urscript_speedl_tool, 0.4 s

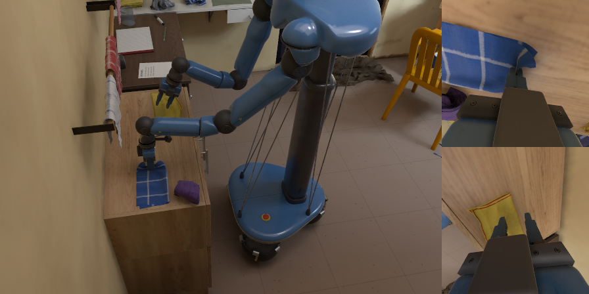R -261 1210 1499, -41 91 -7, -90 -42 -7, 40. L -290 1311 1191, 1 100 -8, -18 8 98, 3. Base. Camera 2124, 1 71 71, 100 -1 0

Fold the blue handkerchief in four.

speedl(in_tool([0.000, 0.000, 0.000, 0.00, 0.00, 0.00]), a=5) # right
rq_move(146) # right
speedl(in_tool([0.000, -0.020, -0.051, -0.31, -0.01, 0.02]), a=5) # left
rq_move(251) # left
set_base([0.000, 0.000, 0.000])
